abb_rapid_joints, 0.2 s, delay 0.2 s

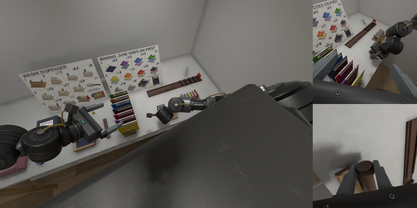R joints 17 35 -58 107 -45 -84 -154, 396 -249 852, 41 -24 -88, 88 -15 45, 34. L joints 56 42 -74 142 -41 -35 -99, 376 26 1160, 29 -80 -53, -95 -30 -7, 110. Torso joints 928. Base. Camera 105 -33 1607, 43 -25 -87, -50 -87 0
T_ROB_R: MoveAbsJ [17.2,34.5,-58.1,107.4,-44.9,-84.3,-154.5], vmax, fine, tool0;
T_ROB_R: g_MoveTo 34.4;
T_ROB_L: MoveAbsJ [56.3,41.5,-73.6,141.6,-40.7,-34.8,-98.5], vmax, fine, tool0;
T_ROB_L: g_MoveTo 110.0;
Set_torso [928.1];
Set_base [0.0,0.0,0.0];

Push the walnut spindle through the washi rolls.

T_ROB_R: MoveAbsJ [26.7,37.0,-64.6,99.1,-45.1,-74.4,-151.4], vmax, fine, tool0;
T_ROB_R: g_MoveTo 0.0;
T_ROB_L: MoveAbsJ [56.1,41.6,-73.7,141.7,-40.7,-35.0,-98.6], vmax, fine, tool0;
Set_base [0.0,-0.1,0.0];
